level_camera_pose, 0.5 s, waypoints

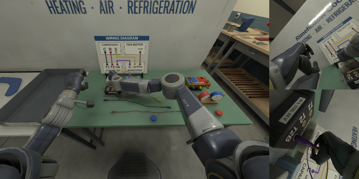R -142 483 589, 31 42 85, -95 6 32, 1, tips 17 34 107, 18 55 109, 7 45 64, -10 43 57, -21 42 52. L -270 337 381, -3 58 81, 2 81 -58, 16, tips 17 -25 106, 17 -68 108, 6 -44 74, -10 -40 66, -21 -39 60. Base. Camera 569, 0 74 67, 100 0 0
R465621397531542585405506532001t500500500i500500500m500500500r500500500l500500500 L433584345497558581502581442016t500500500i500500500m500500500r500500500l500500500 B500500500

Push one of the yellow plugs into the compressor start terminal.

R461621398531542585405506532000t501506497i501495497m500500501l500500501 L433584345496558581502581442017r500499499
